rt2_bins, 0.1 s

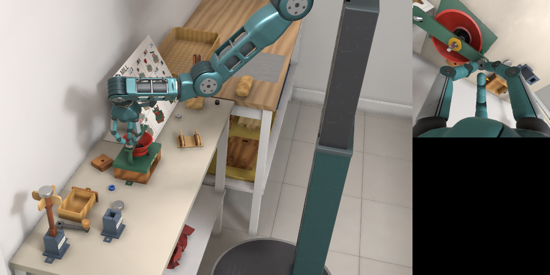R 544 148 177, -1 0 -100, -14 99 0, 15, tips 0 -16 153, 14 8 153, -14 8 153. Base. Camera -30 1494 1229, 18 -79 -58, -97 -25 4

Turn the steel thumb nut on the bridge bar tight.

0 128 128 128 128 129 172 230 128 128 128 128 128 128 128 128 128 128 128 128
